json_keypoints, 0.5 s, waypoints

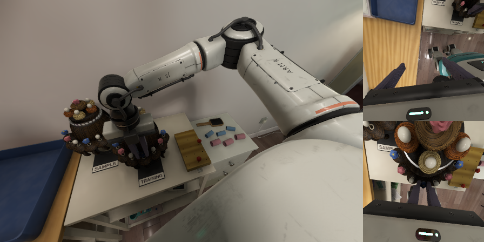R 413 -57 195, 1 0 -100, -27 -96 0, 20. L 207 309 512, 0 0 -100, 0 -100 0, 128. Base. Head -34 45. Camera 137 -46 599, 59 -39 -71, -56 -83 0
{"right": {"points": [412.7, -56.8, 314.6, 418.7, -37.5, 194.6, 407.9, -76.5, 194.6]}, "left": {"points": [206.7, 309.0, 631.5, 206.8, 234.9, 511.6, 206.9, 382.9, 511.5]}, "base": [0.0, 0.0, 0.000], "head": [-0.593, 0.787]}

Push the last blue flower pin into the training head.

{"right": {"points": [412.2, -56.9, 315.6, 419.7, -29.7, 195.7, 405.5, -83.3, 195.4]}, "left": {"points": [207.5, 309.1, 631.5, 207.5, 235.0, 511.6, 207.7, 383.0, 511.5]}, "base": [0.0, 0.1, 0.000], "head": [-0.585, 0.786]}
